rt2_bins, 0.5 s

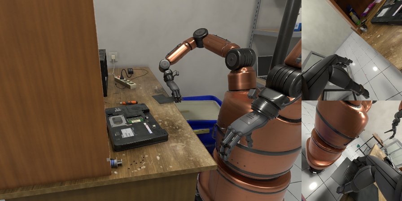R 283 -377 6, -13 0 -99, -3 100 1, 71, tips 13 -2 104, 18 82 105, 3 80 105, -10 81 102. L 435 290 145, -1 0 -100, -100 0 1, 81, tips 13 11 103, 18 -85 106, 3 -90 105, -11 -90 102. Camera 803 627 483, -30 -86 -40, -94 33 0

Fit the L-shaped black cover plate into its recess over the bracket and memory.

0 135 131 151 128 128 128 78 128 128 128 128 128 128 128 128 128 128 128 128 128 128 128 128 128 128 0 128 128 128 128 128 128 128 128 128 128 128 128
